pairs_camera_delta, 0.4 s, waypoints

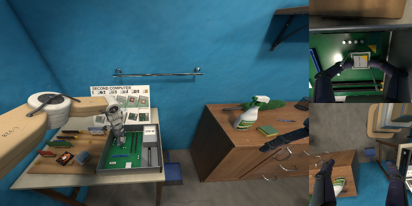R 393 136 291, 0 80 60, -99 -7 9, 126, tips 0 -74 146, 0 74 147. L -211 243 675, 0 79 62, -5 -61 79, 33, tips 0 26 130, 0 -24 130. Base. Camera 1394, 0 -80 -61

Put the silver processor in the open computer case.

R: position x=+1 y=+0 z=+0 rotation rx=+0.0 ry=+0.0 rz=+0.0 index index_x=+0 index_y=+0 index_z=+0 | L: position x=+0 y=-14 z=-10 grip=+2 thumb thumb_x=+0 thumb_y=+0 thumb_z=+0 index index_x=+0 index_y=-1 index_z=+0
